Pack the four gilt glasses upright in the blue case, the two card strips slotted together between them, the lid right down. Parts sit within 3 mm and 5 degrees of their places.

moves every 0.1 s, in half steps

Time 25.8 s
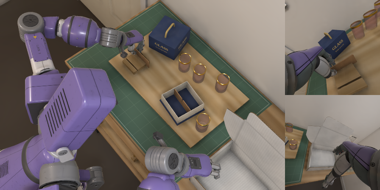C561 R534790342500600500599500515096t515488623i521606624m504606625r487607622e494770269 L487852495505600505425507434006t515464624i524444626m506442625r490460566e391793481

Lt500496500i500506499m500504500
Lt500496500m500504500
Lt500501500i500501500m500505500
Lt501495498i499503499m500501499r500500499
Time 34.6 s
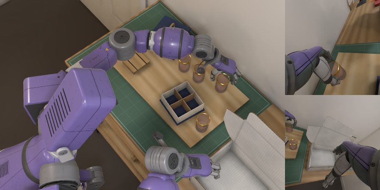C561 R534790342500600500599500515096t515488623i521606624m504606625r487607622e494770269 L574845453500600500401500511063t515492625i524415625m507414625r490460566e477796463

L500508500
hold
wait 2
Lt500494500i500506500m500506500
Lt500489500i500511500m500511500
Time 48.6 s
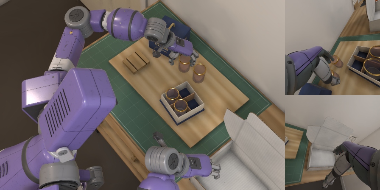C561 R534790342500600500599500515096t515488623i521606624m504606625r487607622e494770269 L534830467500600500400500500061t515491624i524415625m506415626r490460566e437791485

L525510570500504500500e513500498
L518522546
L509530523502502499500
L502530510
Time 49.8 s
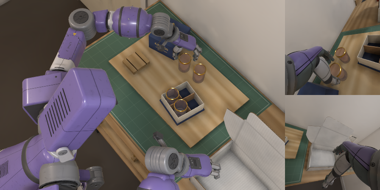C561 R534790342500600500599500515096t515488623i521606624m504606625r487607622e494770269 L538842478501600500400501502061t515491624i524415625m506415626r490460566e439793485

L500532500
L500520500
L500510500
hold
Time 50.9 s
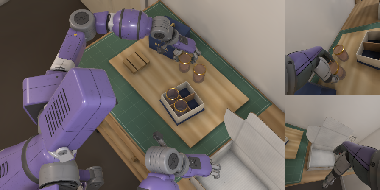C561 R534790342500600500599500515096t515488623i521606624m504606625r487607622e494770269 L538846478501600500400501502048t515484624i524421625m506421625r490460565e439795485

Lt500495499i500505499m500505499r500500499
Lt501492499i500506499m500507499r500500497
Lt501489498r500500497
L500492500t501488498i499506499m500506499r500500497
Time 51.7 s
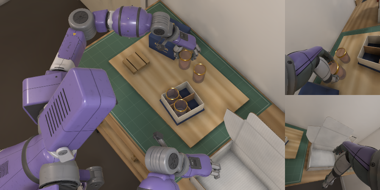C561 R534790342500600500599500515096t515488623i521606624m504606625r487607622e494770269 L537838478501600500400501502044t515483624i524424625m506424625r490460559e439793485

Re499500498 L498416460498516501500r500499497e509474496
L497424433500524500500
L493446414501526502500
L494466404501524502500r500499499
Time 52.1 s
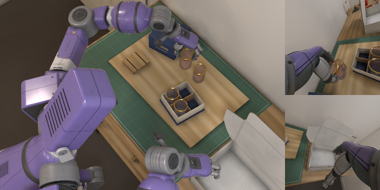C561 R534790342500600500599500515096t515488623i521606624m504606625r487607622e494770269 L537823466500600500401500517044t515483624i524424625m506424625r490459557e441788484

L494484404500524500500
L494498409500522500500
L494516429498518501500e515498494
L496528449498516501500e508500497
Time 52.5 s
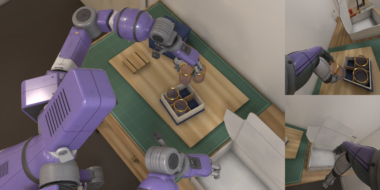C561 R534790342500600500599500515096t515488623i521606624m504606625r487607622e494769269 L536822448500600501405500531044t515483624i524424625m506424625r490458556e445788483

L498536472497512500500
L499534488
L500526497500502500500
L500514500
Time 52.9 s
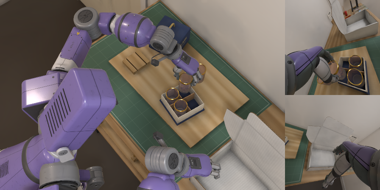C561 R534790342500600500599500515096t515488623i521606624m504606625r487607622e494770269 L535829444500600500407500536044t515483624i524424625m506424625r490458556e445789483

hold
hold
hold
L501504502502500499500
L503510500504500495500
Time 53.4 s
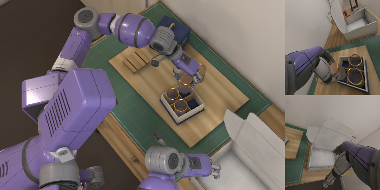C561 R534790342500600500599500515096t515488623i521606624m504606625r487607622e494770269 L535830444500600500407500537044t515483624i524424625m506424625r490458556e445790483

L502526499
L500540500
L500550500
L500552500
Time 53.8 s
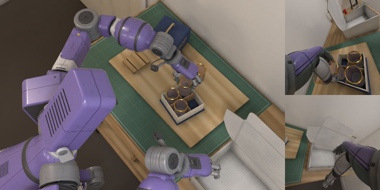C561 R534790342500600500599500515096t515488623i521606624m504606625r487607622e494770269 L536837444502600502407501537044t515483624i524424625m506424625r490458556e445792483

L500540500
L500528500
L500518500
L500510500
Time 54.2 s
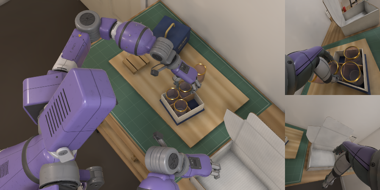C561 R534790342500600500599500515096t515488623i521606624m504606625r487607622e494770269 L536844444502600502407501537044t515483624i524424625m506424625r490458556e445794483

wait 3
L500502500t500494500i500503500m500503500
Lt500499500i500501500m500501500
Lt500501500i500499500m500499500
Lt500501500i500498500m500498500
L500500500t500502500i500498500m500498500
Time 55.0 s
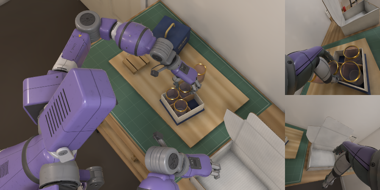C561 R534790342500600500599500515096t515488623i521606624m504606625r487607622e494770269 L536845444502600502407501537048t515485624i524422625m506422625r490458556e445794483

L500496500t500503500i500497500m500497500
L500486500t500504500i500496500m500496500
L500472500t500502500i500498500m500498500r500501505
L503450505t500504500i500495500m500495500r500502506e500480500
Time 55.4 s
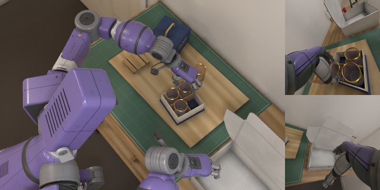C561 R534790342500600500599500515096t515488623i521606624m504606625r487607622e494770269 L536841444502600502407501537055t515488624i524419625m506419625r490459559e445794483

L509436513r500502507
L526438533r500501505
L541452552500500503500r500500504
L552478564
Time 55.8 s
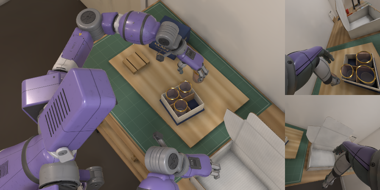C561 R534790342500600500599500515096t515488623i521606624m504606625r487607622e494770269 L542829452501600501407501537061t515491624i524415625m506415625r490460565e448790482

L553498565500500503500
L548514561498498501500
L537520550
L523528533500500500500
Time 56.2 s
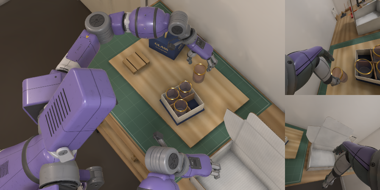C561 R534790342500600500599500515096t515488623i521606624m504606625r487607622e494770269 L551832464500600500407500536062t515491624i524415625m506415625r490460566e455791479

L512532516
L506528505
L503518500
hold
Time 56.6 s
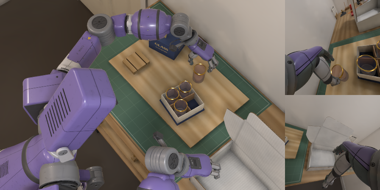C561 R534790342500600500599500515096t515488623i521606624m504606625r487607622e494770269 L552837465500600500407500537062t515491624i524415625m506415625r490460566e457793478

hold
hold
L498510501e498496501
L497522500
L499532498
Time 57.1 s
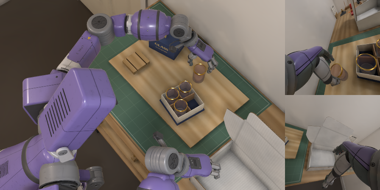C561 R534790342500600500599500515096t515488623i521606624m504606625r487607622e494769269 L552839465500600500407500537062t515491624i524415625m506415625r490460566e456793478

L500538500
L500530500
L500520500
L500510500
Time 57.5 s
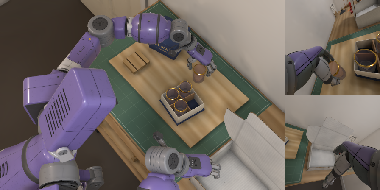C561 R534790342500600500599500515096t515488623i521606624m504606625r487607622e494769269 L552845465500600500407500537062t515491624i524415625m506415625r490460566e456796478

hold
hold
hold
Lt500494500i500506500m500506500
Lt500489500i500512500m500511500
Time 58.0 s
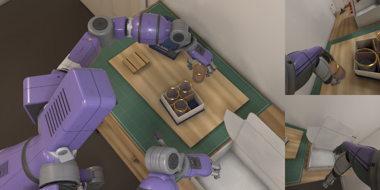C561 R534790342500600500599500515096t515488623i521606624m504606625r487607622e494769269 L552846465500600500407500537056t515489624i524418625m506418625r490460566e456796478

Lt500496500i500502500m500501500
Lt500492499i499503500m500503499r500500498
Lt501488499i499504500m500504499r500500497
Lm500506499r500500497
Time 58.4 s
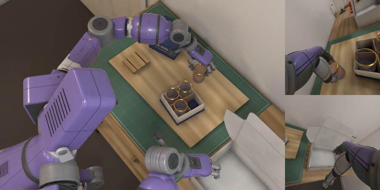C561 R534790342500600500599500515096t515488623i521606624m504606625r487607622e494769269 L552846465500600500407500537045t515482624i523422625m506422625r490460564e456796478

Lt501490499i500507499m500506499r500500497
Lt500489498i500507499m500506499r500500497
L500492500r500500497
L500478500r500500497
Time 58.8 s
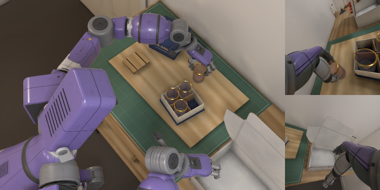C561 R534790342500600500599500515096t515488623i521606624m504606625r487607622e494769269 L552845465500600500407500537044t515482624i524423625m506422625r490460560e456796478

L500454497
L499430496r500499497
L496412481500498500500
L490410458500496500500e496460501
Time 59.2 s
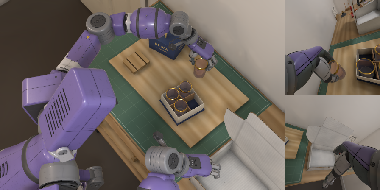C561 R534790342500600500599500515096t515488623i521606624m504606625r487607622e494769269 L551830462500600500407500536044t515482624i524423625m506422625r490459557e456792478

L483422431500494500500t501489498r500499499
L478442413500492500500
L474462404501494502500
L475478402500494500500
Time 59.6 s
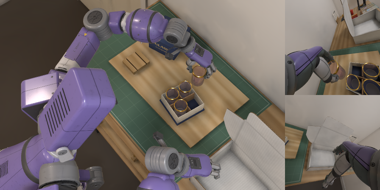C561 R534790342500600500599500515096t515488623i521606624m504606625r487607622e494769269 L546819444500600501405500531044t515482624i524423625m506422625r490458556e455785478

L477500411500494500500e504486495
L481522428
L488538455498496501500
L495542479
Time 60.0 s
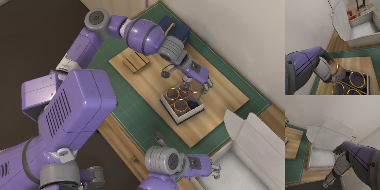C561 R534790342500600500599500515096t515488623i521606624m504606625r487607622e494770269 L543824431500600501404500528044t515482624i524423625m506422625r490458556e457784477

L498538497
L500528500
L500516500
hold
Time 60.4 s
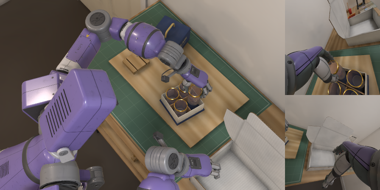C561 R534790342500600500599500515096t515488623i521606624m504606625r487607622e494770269 L543829431500600500404500528044t515482624i524423625m506422625r490458556e457787478

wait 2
L498502501
L498510501500500497500
L498526501
L500542500t502489499r499499500
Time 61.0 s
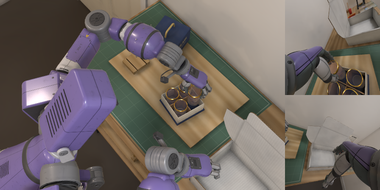C561 R534790342500600500599500515096t515488623i521606624m504606625r487607622e494770269 L543832431501600501404501528044t515482624i524423625m506422625r490458556e456788478

L500552500
L500550500
L500540500
L500530500e502504499
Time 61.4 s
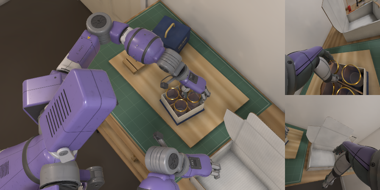C561 R534790342500600500599500515096t515488623i521606624m504606625r487607622e494770269 L543842431501600501404501528045t516482624i524423625m506423625r489457556e456792478

L500518500
L500510500
hold
hold
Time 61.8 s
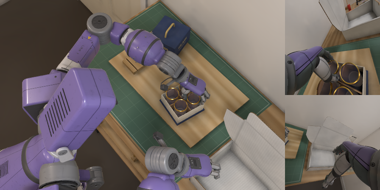C561 R534790342500600500599500515096t515488623i521606624m504606625r487607622e494769269 L543844431501600501404501528045t516482624i524423625m506423625r489457556e456792478

L500502500t500491499i499505500m500504500
Lt500497500i500502500m500501500
Lt500501500i500499500m500499500
Lt500501500i500499500
L500500500t500502500i500498500m500498500
L500496500t500502500i500498500m500498500
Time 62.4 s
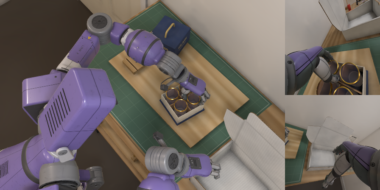C561 R534790342500600500599500515096t515488623i521606624m504606625r487607622e494769269 L543844431501600501404501528048t516484625i524421626m506421625r489457556e456792478

L500482500t500506500i500496500m500495500r500501501
L498466501t499497500i500503500m500503500r501503510
L499442506t499489500i500510500m500510500
L496426515500502500500t500487500i500512500m500512500
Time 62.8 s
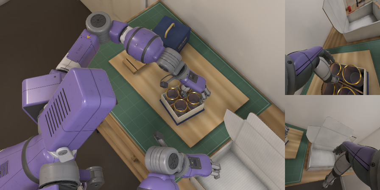C561 R534790342500600500599500515096t515488623i521606624m504606625r487607622e494769269 L543838432501600500404501528045t515483625i524423626m506423626r490460564e456790479

L489430544501506502500t500493500i500509500m500508500
L482442579501510502500t500496499i499503499m500503499
L475464601500512500500t500499500i500503500m500502500e449496518
L472478613500512500500m500501500e448498520
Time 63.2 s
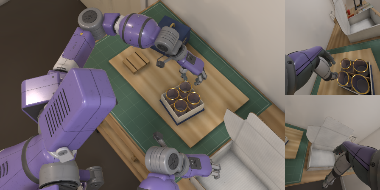C561 R534790342500600500599500515096t515488623i521606624m504606625r487607622e494770269 L539826446501600501406501534028t515474624i524431625m506431625r490460566e448788482

L473488612500512500500t500496499i500503499m500503499r500500499
L475490613501512502500t500499500i500501500m500501500r500500501
L471490616501512502500t500496499i500502500m500502500r500500499
L471490616501512502500t500500501i500500501r500500501
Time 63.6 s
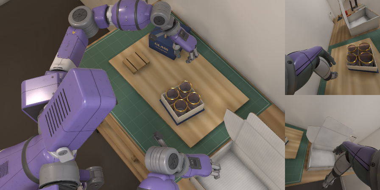C561 R534790342500600500599500515096t515488623i521606624m504606625r487607622e494770269 L533823469501600501409500542024t515472624i524434625m506433625r490460566e440789484

L473490614500512500500t500498500i500501500r500499500
L473490612500512500500t500501500r500500501
L474492609501512502500e519490492
L476492605501512502500t500501500e535486490
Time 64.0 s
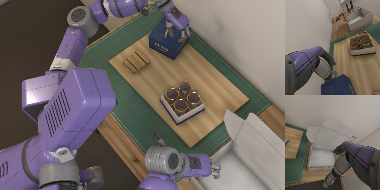C561 R534790342500600500599500515096t515488623i521606624m504606625r487607622e494770269 L527821493500600500413500550023t515472624i524435625m506434625r490460566e440789484

L479496595501512502500e547486484
L481506584501510502500
L487520558503506500500
L493530532503504500500
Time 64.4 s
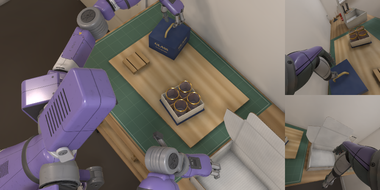C561 R534790342500600500599500515096t515488623i521606624m504606625r487607622e494769269 L523822510500600500417501556023t515472624i524435625m506434625r490460567e450787481

L496530515
L499522506
L500512500
L500504500
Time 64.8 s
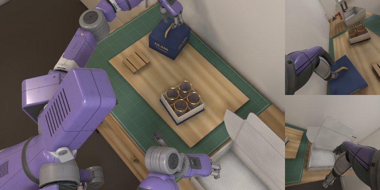C561 R534790342500600500599500515096t515488623i521606624m504606625r487607622e494770269 L523827511500600500417500556023t515472624i524435625m506434625r490460567e451789481

hold
hold
hold
L500508500
L500518500
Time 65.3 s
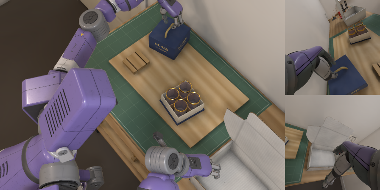C561 R534790342500600500599500515096t515488623i521606624m504606625r487607622e494770269 L523828512500600501417500556023t515472624i524435625m506434625r490460567e451789481

L498528501
L500532500
L500528500
L500518500
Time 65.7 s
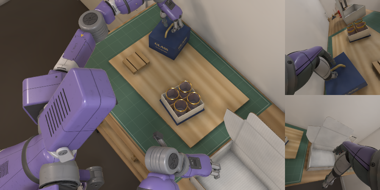C561 R534790342500600500599500515096t515488623i521606624m504606625r487607622e494770269 L523834512500600501417500556023t515472624i524435625m506434625r490460567e450792481

hold
L500502500
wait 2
Lt500496500i500505500m500504500
hold
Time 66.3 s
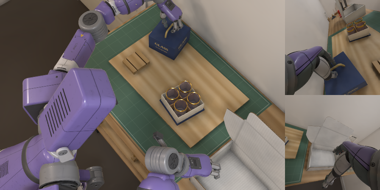C561 R534790342500600500599500515096t515488623i521606624m504606625r487607622e494770269 L523834512500600501417500556019t515470624i524437625m506436625r490460567e449792481

Lt500496500i500505500m500504500
Lt500496500i500505500m500504500
Lt500496500i500505500m500504500
Lt500496500m500504500
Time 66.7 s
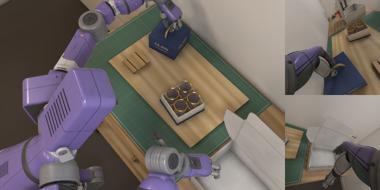C561 R534790342500600500599500515096t515488623i521606624m504606625r487607622e494770269 L523834512500600501417500556009t515465624i524443626m506441625r490460567e449792481

Lt500496500m500504500
Lt500499499i499502499m500500499r500500499
Lt500495498i499504499m500501499r500500498
Lt501491497i499506498m500503498r500500497
L500492500t501491497i499505498r500500497
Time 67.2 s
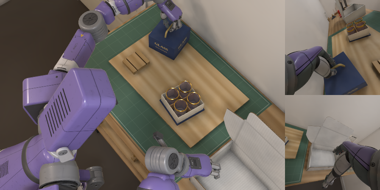C561 R534790342500600500599500515096t515488623i521606624m504606625r487607622e494770269 L523834512500600501417500556004t515463624i524445625m506443624r490460565e449792481

L500478500t501491497i499506498m500504499r500500497
L501456492r500500497
L502436479500502500500r500500497
L504430458500506500500r500500497
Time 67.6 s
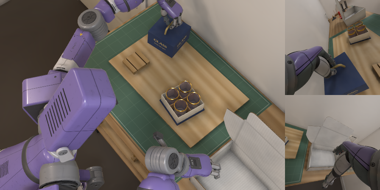C561 R534790342500600500599500515096t515488623i521606624m504606625r487607622e494770269 L523826510500600501418500557003t515462623i524445625m506443625r490460561e449790481

L509434430498512501500r500499497e482476503
L512446409498516501500e482482505
L512460399498518501500e486490505
L512472396500518500500r500499498e490496502
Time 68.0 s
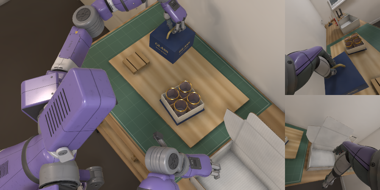C561 R534791342500600500599500515096t515488623i521606624m504606625r487607622e494770269 L525815493499600500424499565003t515462623i524445625m506443625r490459558e445786482

L513476393499518498500
L513480390497518500500
L513478390498518501500m499504498r499499499
L513480390498518501500
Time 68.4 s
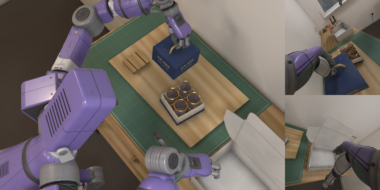C561 R534790342500600500599500515096t515488623i521606624m504606625r487607622e494770269 L528810470500600500433499574003t515462623i524445625m506443625r490458556e446785482

L515480389500518500500e524484488
L514482392499518498500
L513482400497516500500
L510486407498514501500
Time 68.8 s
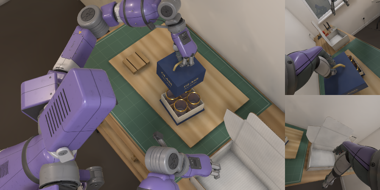C561 R534790342500600500599500515096t515488623i521606624m504606625r487607622e494770269 L531806448500600500443500582003t515462623i524445625m506444624r489457556e452783479

L511492419500512500500
L508506438499510498500
L505520462497508500500
L502526482
